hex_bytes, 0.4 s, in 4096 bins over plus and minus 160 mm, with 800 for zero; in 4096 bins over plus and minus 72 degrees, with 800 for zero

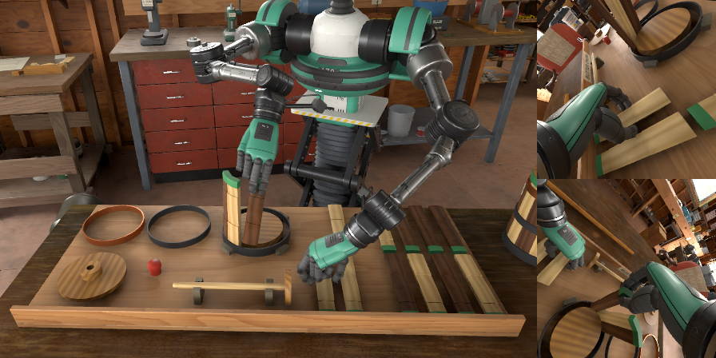R -22 460 737, -17 98 5, -14 2 -99, 9, tips 15 36 125, 21 61 127, 3 60 128, -10 40 66, -21 39 60. L 116 652 656, 0 100 0, 100 0 -3, 39, tips 15 -20 124, 24 -74 125, 6 -74 125, -10 -40 66, -22 -39 60. Base. Camera 1440, 0 52 86, 100 1 0

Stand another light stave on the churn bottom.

7B480F8687EB81E84AFFF80080080080080080080080080080080080080080080080480880C800800800971800800800800800800800800800800800800800800800800800800
